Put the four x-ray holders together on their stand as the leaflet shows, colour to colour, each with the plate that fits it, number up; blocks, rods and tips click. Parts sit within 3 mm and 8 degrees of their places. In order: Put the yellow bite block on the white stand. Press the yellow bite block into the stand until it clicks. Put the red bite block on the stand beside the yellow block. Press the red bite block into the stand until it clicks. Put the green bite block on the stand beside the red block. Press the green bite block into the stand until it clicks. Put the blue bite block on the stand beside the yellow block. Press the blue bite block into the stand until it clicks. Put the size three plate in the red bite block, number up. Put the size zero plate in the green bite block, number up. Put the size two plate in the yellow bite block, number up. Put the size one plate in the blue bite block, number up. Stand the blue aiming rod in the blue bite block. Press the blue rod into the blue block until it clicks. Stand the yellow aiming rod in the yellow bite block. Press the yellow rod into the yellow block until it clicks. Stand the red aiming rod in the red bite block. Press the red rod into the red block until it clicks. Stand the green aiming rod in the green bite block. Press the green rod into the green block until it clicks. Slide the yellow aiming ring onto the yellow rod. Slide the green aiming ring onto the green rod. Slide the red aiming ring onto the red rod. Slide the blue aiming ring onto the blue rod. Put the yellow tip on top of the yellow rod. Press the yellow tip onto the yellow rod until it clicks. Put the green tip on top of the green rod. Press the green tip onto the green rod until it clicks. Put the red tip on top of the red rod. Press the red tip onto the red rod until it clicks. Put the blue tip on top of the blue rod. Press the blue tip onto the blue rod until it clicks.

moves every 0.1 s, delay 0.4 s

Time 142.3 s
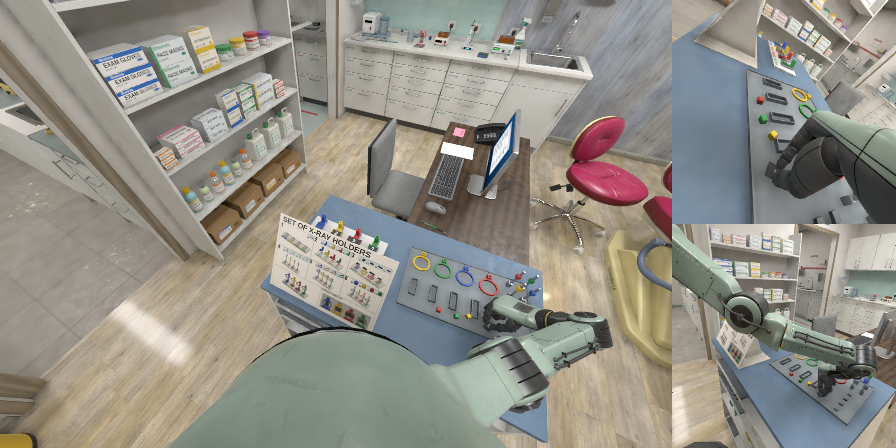C551 R636711318496600497446501584000t520544649i522565651m508552589r487548580e581627270

Rm500500496r500500497
Rm500500496r500500497
Rm500500496r500500497
Rm500500496r500501497
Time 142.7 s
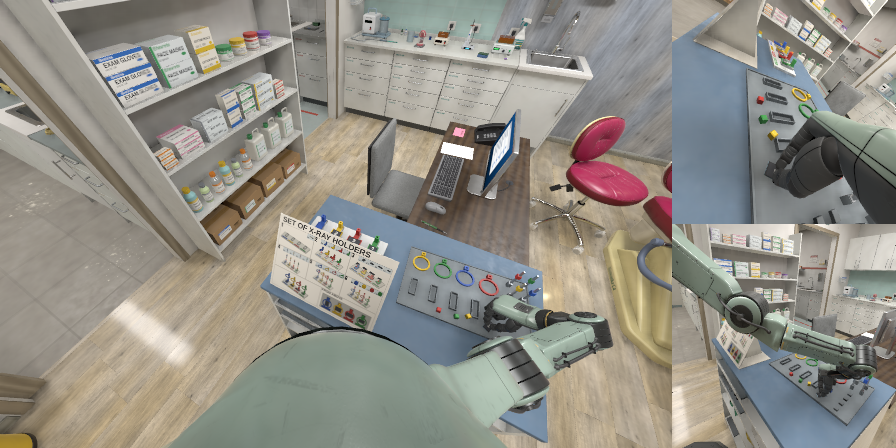C551 R636711318497600497446501584000t520544648i522565650m508552586r487548576e581627270

R499497500m500500496r500501497
R498490500
R492483505500499500500m500501497r500501497
R483480512500498500500
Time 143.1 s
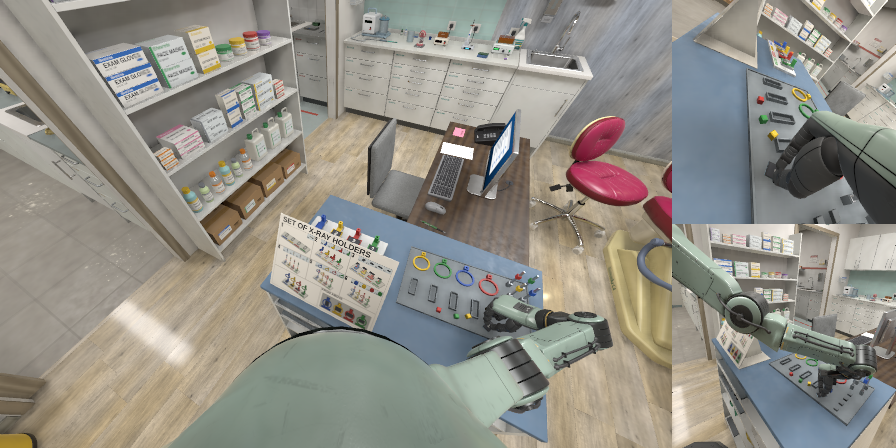C551 R636711318497600497446501584000t520544648i522565650m508552582r487549573e581627270

R476481517500498500500
R469481521500498500500m500501499r500502499
R463480526500497501500
R458479530500496501500
